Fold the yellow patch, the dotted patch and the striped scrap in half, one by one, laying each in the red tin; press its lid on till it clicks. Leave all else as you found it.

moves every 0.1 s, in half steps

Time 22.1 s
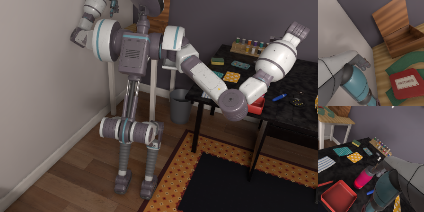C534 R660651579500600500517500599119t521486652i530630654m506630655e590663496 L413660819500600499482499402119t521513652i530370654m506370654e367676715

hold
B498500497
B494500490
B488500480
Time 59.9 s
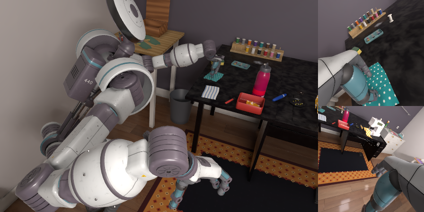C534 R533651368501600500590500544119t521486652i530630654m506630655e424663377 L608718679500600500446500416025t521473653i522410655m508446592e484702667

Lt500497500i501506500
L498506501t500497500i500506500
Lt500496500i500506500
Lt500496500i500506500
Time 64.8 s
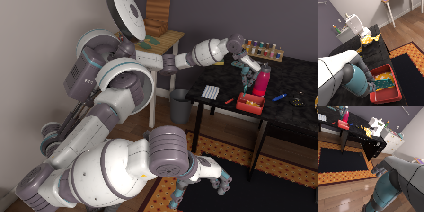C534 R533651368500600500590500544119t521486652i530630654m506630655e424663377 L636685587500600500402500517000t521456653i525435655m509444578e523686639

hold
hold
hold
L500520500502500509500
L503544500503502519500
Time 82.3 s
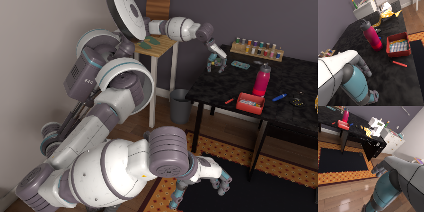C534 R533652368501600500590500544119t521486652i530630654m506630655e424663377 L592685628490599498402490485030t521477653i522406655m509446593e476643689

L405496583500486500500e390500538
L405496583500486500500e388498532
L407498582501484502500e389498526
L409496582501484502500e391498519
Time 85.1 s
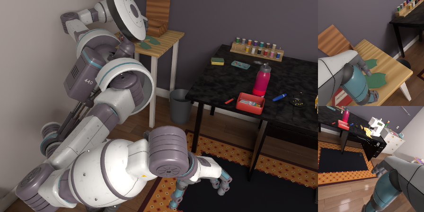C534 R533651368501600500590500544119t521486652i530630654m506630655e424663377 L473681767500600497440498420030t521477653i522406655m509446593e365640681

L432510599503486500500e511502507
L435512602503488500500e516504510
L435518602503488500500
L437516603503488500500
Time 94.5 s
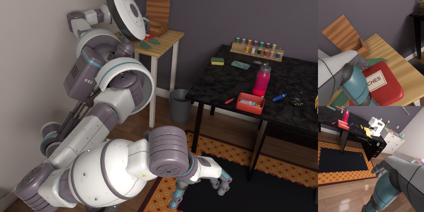C534 R533651368500600500590500544119t521486652i530630654m506630655e424663377 L481687774500600500459500409119t521517650i530371654m506371654e373639686

L583498403
L583498403
L582498405
L580498406t501492502i499513504
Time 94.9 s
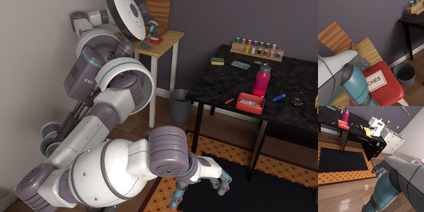C534 R533651368500600500590500544119t521486652i530630654m506630655e424663377 L498686753500600500459500409119t521517650i530371654m506371654e377640688

L582498405
L582500405
L582500405t500490503i500509502m501506501
L580500406t500492502m500503500
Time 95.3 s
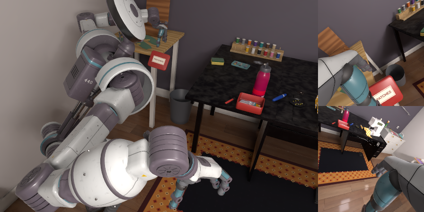C534 R533651368500600500590500544119t521486652i530630654m506630655e424663377 L515686732500600500459500409107t522508652i529387658m506375655e387642692

L580500409t499507499i501487497m500500499
L553500439t500506499i501488496m500502499e545502517
L520500478t500502500i501491497m500504500
Lt500494501i500497498m500505500
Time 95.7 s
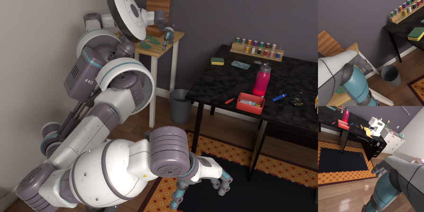C534 R533652368500600500590500544119t521486652i530630654m506630655e424663377 L524685722499600500459500409111t522511652i530381657m506378654e397643695

Lt500490501m500505500
Li500495498m500505500
Lt500494500i500493498m500505500
Lt500494500i500491497m500505500
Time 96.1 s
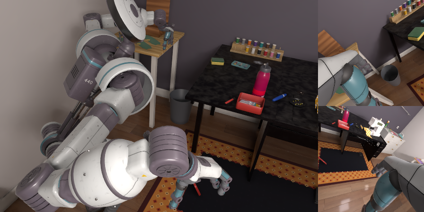C534 R533652368500600500590500544119t521486652i530630654m506630655e424663377 L524686722500600499458499409098t522501653i529380656m506385654e397643695

Lt500494500m500505500
Lt500494500m500505500
L500500500t500494500m500505500
Lt500494500m500505500
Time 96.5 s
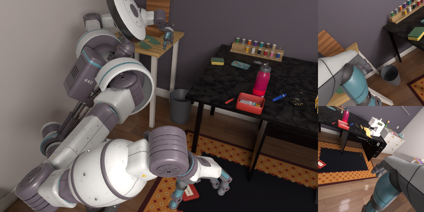C534 R533651368500600500590500544119t521486652i530630654m506630655e424663377 L524686722500600499458499409089t522494653i529378656m506391654e397643695

L511500488t500495500m500505500
L528500468t500495500m500505500
L549502443t500496500m500505500
L566504423t500496500m500505500
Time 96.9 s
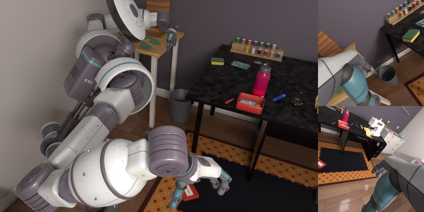C534 R533651368500600500590500544119t521486652i530630654m506630655e424663377 L531686713500600499458499409080t522488653i529378656m506397654e402643696

L577504411t500496500m499505500
L580502406t500496500m499505500e595506514
L580502406m500505500e600502510
L580500409t500497500m500505500e602504506
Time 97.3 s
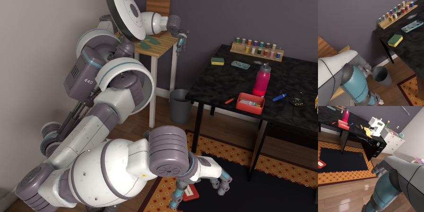C534 R533651368500600500590500544119t521486652i530630654m506630655e424663377 L548686693500600500458500409073t522484653i529378656m506403654e422645699

L579502407t500497500m500505500e608508501
L580502406m500505500e611508495
L580500406t500497500m500505500e616506488
L580498406m500505500e612504484
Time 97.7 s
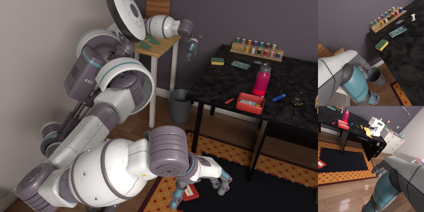C534 R533651368500600500590500544119t521486652i530630654m506630655e424663377 L565686673500600500458499409067t522481653i529378656m506410654e446647698

L579500407t500498500m500505500e614504477
L580498409t500498500m500505500e612504471
L579498407t500498500m500505500e614502464
L579496407t500498500m500505500e611500458
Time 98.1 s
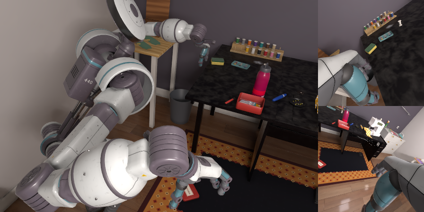C534 R533652368500600500590500544119t521486652i530630654m506630655e424663377 L581686653499600499458499409062t522479653i529378656m506416654e471647691

L580498406t500498500m500505500e607492454
L579496407t500498500m500505500e604468449
L579498407t500498500m500505500e600446444
L579496407t500498500m500505500e592448441
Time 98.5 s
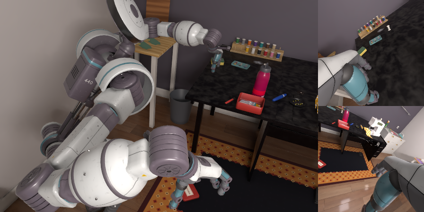C534 R533651368500600500590500544119t521486652i530630654m506630655e424663377 L598686633499600500458499409056t522477653i529378656m506422654e493641680

L579494407t500498500m500505500e592472432
L579498407t500498500m500505500e590476427
L579506407t500497500m500505500e586470422
L579502407m500505500e579476420
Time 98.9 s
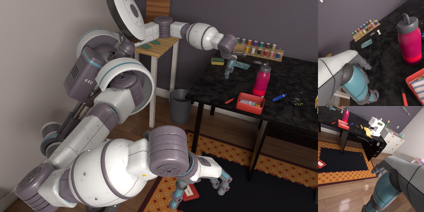C534 R533651368500600500590500544119t521486652i530630654m506630655e424663377 L615686613499600500458499409051t522474653i529378656m506428655e513634664

L577508409t500497500m500505500e577494414
L575514413m500505500e573502410
L566518423t499497500m500505500
L551518439
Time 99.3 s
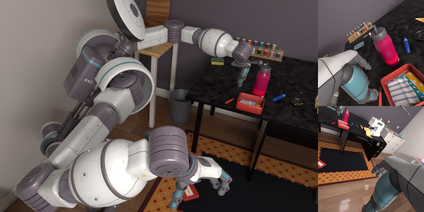C534 R533652368500600500590500544119t521486652i530630654m506630655e424663377 L630689594499600500459499409045t521472653i529378656m506434655e528634645

L531512463t500497500
L512506487t500497500
L502500499500500497500t500497500
Lt500497500
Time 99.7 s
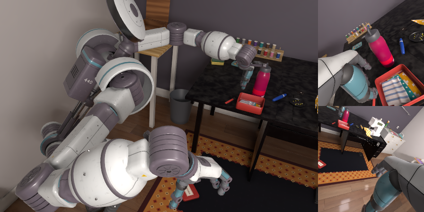C534 R533651368500600500590500544119t521486652i530630654m506630655e424663377 L633690591500600500459500409041t521468653i529378656m506435655e532635639

Lt500497500
Lt500497500
Lt500497500
L497500500t500497500
hold
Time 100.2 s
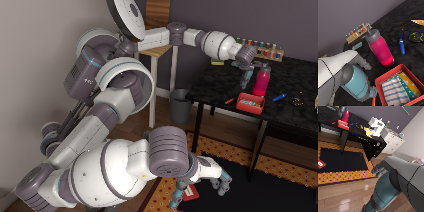C534 R533651368500600500590500544119t521486652i530630654m506630655e424663377 L633690591500600500459500409037t522464653i529378656m506435655e532635640

Lt500498500
Lt500498500
Lt500498500
Lt499498500
Lt499498500
Lt500498500
Lt500498500
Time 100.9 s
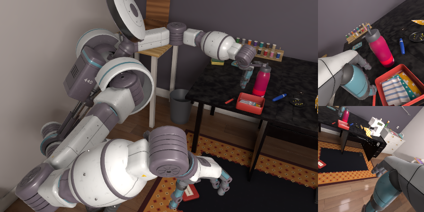C534 R533651368500600500590500544119t521486652i530630654m506630655e424663377 L632690591500600500459500409033t521460653i529378656m506435655e531635640

Lt500498500
Lt500498500
Lt500498500
Lt500498500
Lt500498500
Lt500498500
Lt500498500
Lt500498500
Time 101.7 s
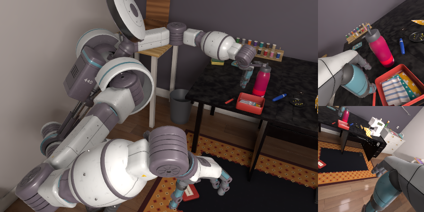C534 R533651368500600500590500544119t521486652i530630654m506630655e424663377 L632690591500600500459500409028t522455653i529378656m506435655e531635640

Lt500498500
Lt500498500
Lt499498500
Lt499498500
Lt500498500
Lt500498500
Lt500498500
Lt500498500
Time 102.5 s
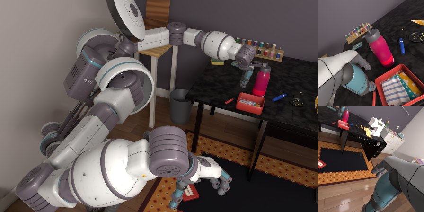C534 R533651368500600500590500544119t521486652i530630654m506630655e424663377 L632690591500600500459500409023t521450653i529378656m506435655e531635640

Lt500501500
Lt500496498i500498500m500502499
Lt500501500i501496499m500501500
Lt500499501i501499499m500499500
Lt500501501i500501499m500499500
